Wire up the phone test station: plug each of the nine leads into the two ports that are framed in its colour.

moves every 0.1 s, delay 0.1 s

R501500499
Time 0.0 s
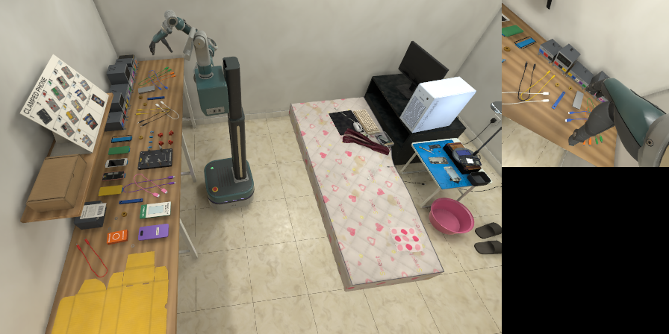C553 R350740665499600500402499480096t515488623i521606624m504606625r487607622l472604602e423751698

R501497499
R501489499e501492500
R500480498e501482500
R500475498e502476500
R501475498e502477500
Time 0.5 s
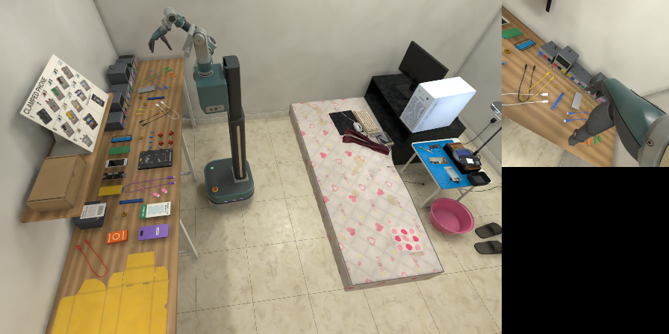C553 R350733665499600500402499480096t515488623i521606624m504606625r487607622l472604602e423744698

R501478499e503479500
R501485499e504485500
hold
hold
hold
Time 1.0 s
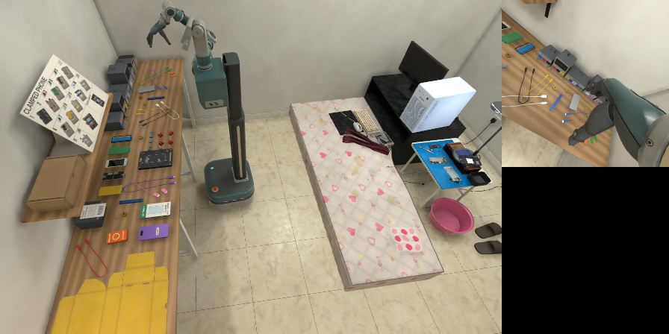C553 R350727665499600500402499480096t515488623i521606624m504606625r487607622l472604602e424737698

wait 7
R501499498
hold
hold
hold
hold
R500500499
R499501498
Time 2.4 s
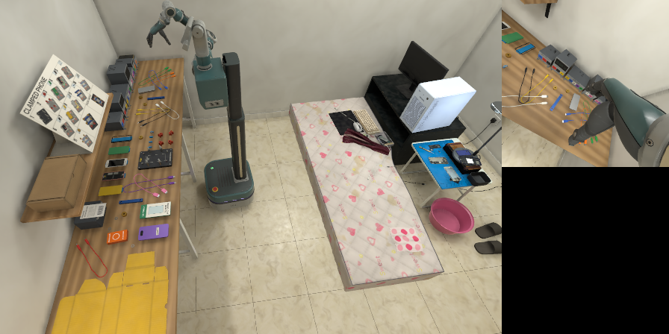C553 R350727665499600500402499480096t515488623i521606624m504606625r487607622l472604602e423737698

R498503498501500500500
R497504498
R495505498501499500500
R494507498501499500500e498505499
R493508498502499500500e496506499
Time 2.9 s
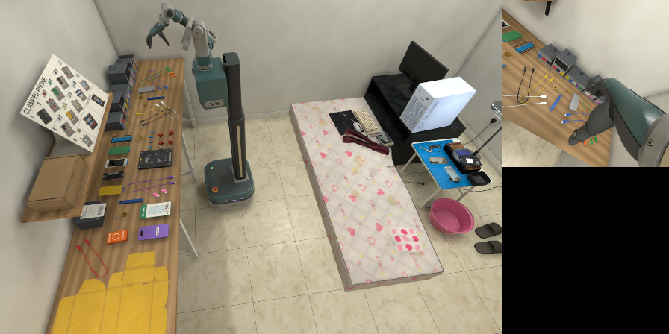C553 R348729664500600501402500480096t515488623i521606624m504606625r487607622l472604602e423738698

R492509497502499500500e496505499
R490511497502499500500e497503499
R490512497502499500500e498504499
R489514496502498500500e498504499
R488515495503498500500e496505499
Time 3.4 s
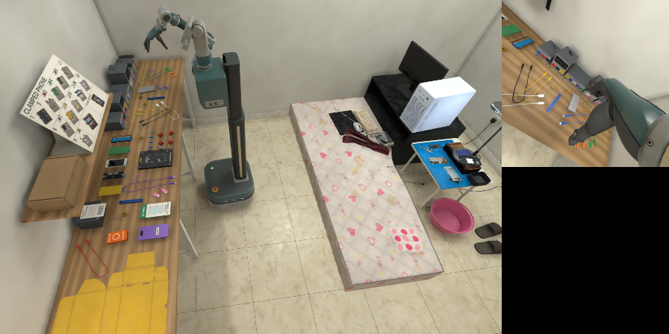C553 R343735663500600505403501477096t515488623i521606624m504606625r487607622l472604602e421740698

R487516495503498500500e495506499
R487517495504497500500e496504499
R487519494504496500500e496506499
R487520493505496501500e497506499
R486521492505496501500e496506499
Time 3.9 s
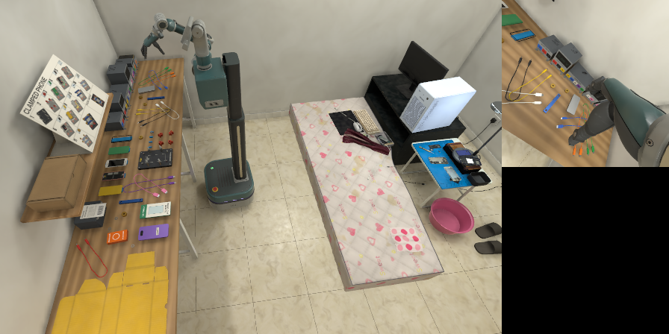C553 R336745662500599512404503472096t515488623i521606624m504606625r487607622l472604602e418741697

R486522491505496501500e494506498
R487524490505495501500e495507498
R487525490505494501500e493506497
R488526489506494501500e495506498
R488526488507493501500e493506498
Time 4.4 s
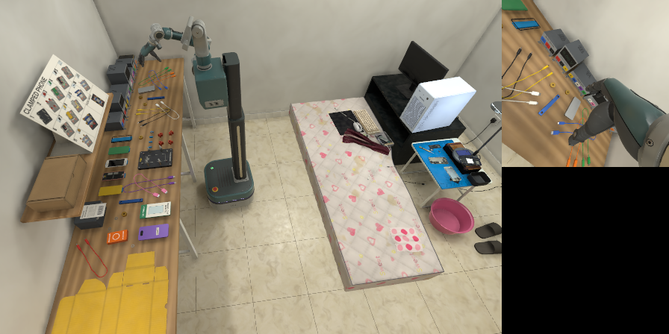C553 R328758658498598521407506464096t515488623i521606624m504606625r487607622l472604602e414743697

R489527487507492501500e494507498
R489527486507491501500e493506498
R490528485507491501500e493506498
R492529484508491502500e492505497
R493529484508490502500e493507497
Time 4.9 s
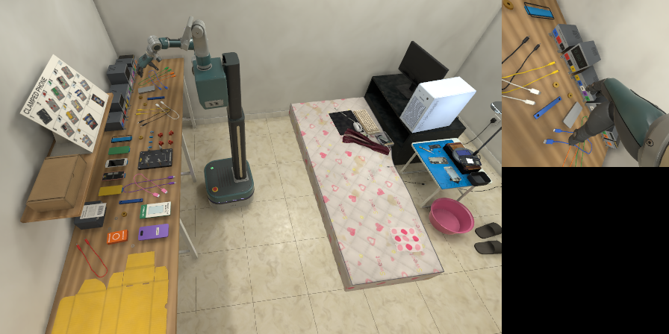C553 R322774651491593535414511450096t515488623i521606624m504606625r487607622l472604602e409745696

R495529483508489502500e493506497
R495529482507488502500e493506497
R496528480507487504500e495508497
R495526478507487506500e494508497
R493523475505488508500e493506497
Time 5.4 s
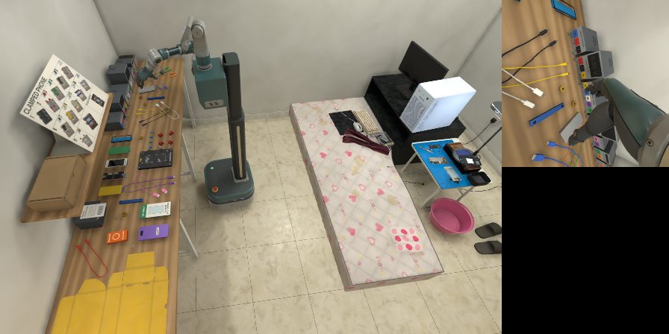C553 R318788642477587543426513434096t515488623i521606624m504606625r487607622l472604602e405746695

R489518471503488511500e492505497
R487512466500487514500e492506496
R485504460498485517500e491504496
R483496456496483520500e490500497
R483489453495482523500e489498497
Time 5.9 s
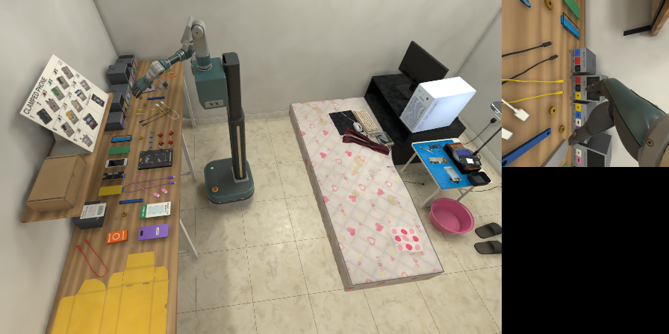C553 R310791625447578534442496419096t515488623i521606624m504606625r487607622l472604602e400750692

R484484454496480523500e488497497
R486480456497478523500e487493497
R488480459500476523500e487491498
R492481462502474522500e488490498
R497484465505473521500e488489498
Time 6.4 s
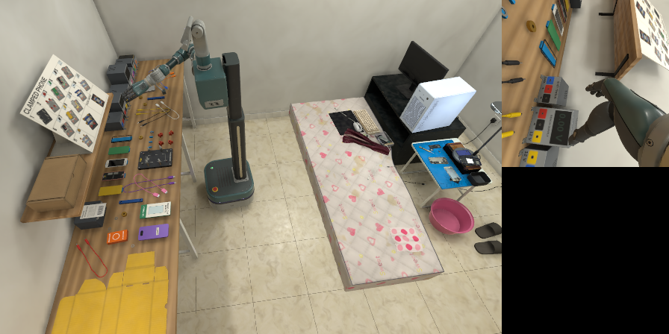C553 R302781602414550504484479404096t515488623i521606624m504606625r487607622l472604602e392748690

R502487469508472520500e489489498
R506492472511471518500e489489498
R509497475513470516500e489490497
R513501477515469515500e488490496
R516506481518468514500
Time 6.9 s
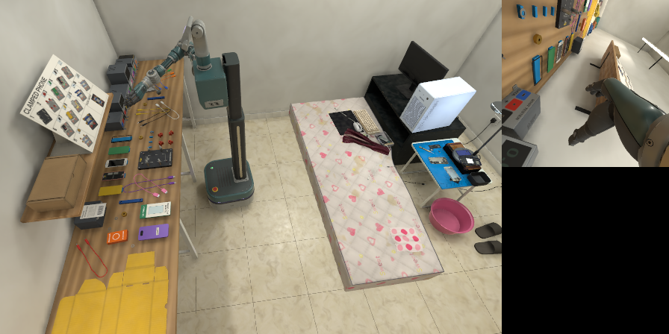C553 R305778587411526464538501407096t515488623i521606624m504606625r487607622l472604602e386742688

R517507486520468513500
R517507492521469511500
R516507497521471509500e487487495
R514507503522473508500
R512506508523475507500
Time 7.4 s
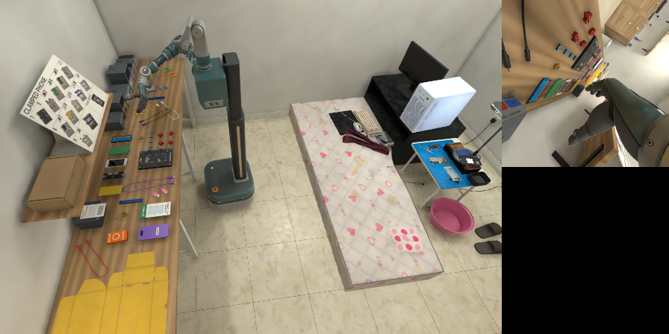C553 R314782583434531432574540447096t515488623i521606624m504606625r487607622l472604602e379736686

R512506513523476506500e488489493
R510506517524478505500e487486492
R510506520526479505500e487485492
R510507522527479505500e486484491
R510507524528479504500e486486490
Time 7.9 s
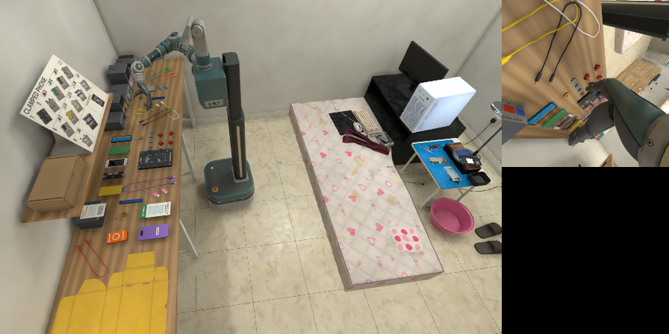C553 R320787595461561431580559507096t515488623i521606624m504606625r487607622l472604602e373729682

R510507526530479505500e485485490
R510507527531479505500e486483487
R510506527532478506500e485481486
R509505527532479506500e486483486
R508502525531480507500e487483486
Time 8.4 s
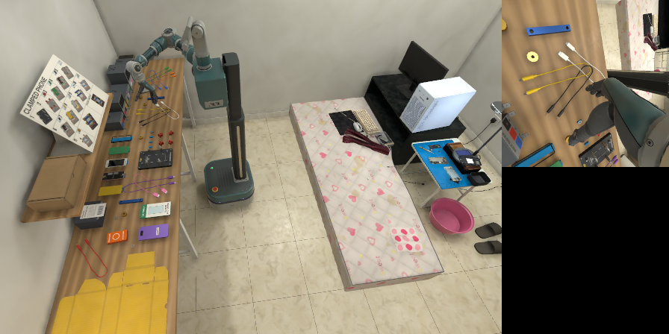C553 R323791609474586457564549559096t515488623i521606624m504606625r487607622l472604602e366721676

R507499522529481507500e488484486
R505496519526482507500e489486486
R503494517524484506500e491485488
R502493515521486506500e493487490
R501491513519487506500e494488490
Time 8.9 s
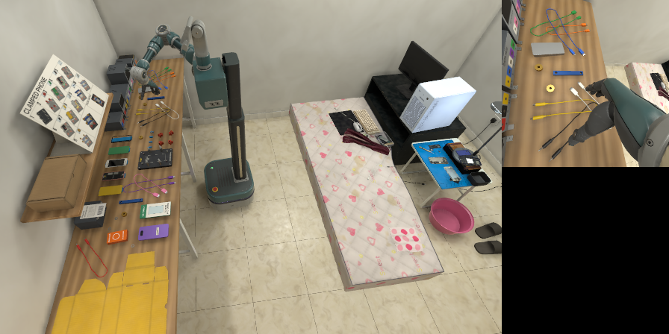C553 R324789621471595490537520591096t515488623i521606624m504606625r487607622l472604602e362713670

R500490511517489505500e495489492
R500490509515491505500e495491491
R500491507512492505500e497491493
R499492506510494504500
R500492505508495503500
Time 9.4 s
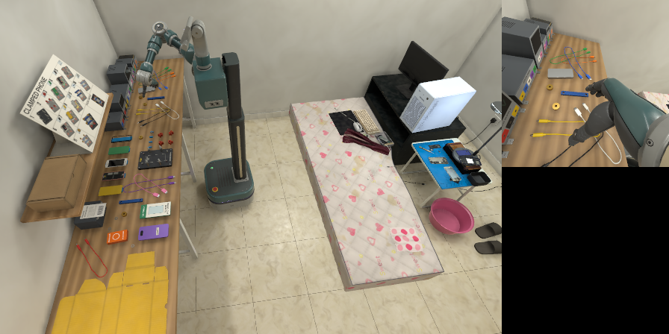C553 R323784627463593508520499598096t515488623i521606624m504606625r487607622l472604602e359708666

R500494503506496502500
R500496501504498502500
R501498500502499501500
hold
hold
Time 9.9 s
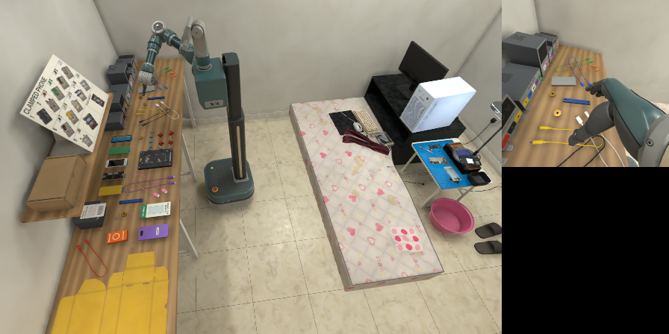C553 R323782628461591513516493598096t515488623i521606624m504606625r487607622l472604602e359707665

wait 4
Rm500499500
Ri498500500m500485500r500492501l500499501
Ri496500500m500453485r500462496l502480507
Ri495500500m501445465r502437471l505448498
Rm502458453r502446450l507437471
Ri498500500m502482464r502473451l505458452
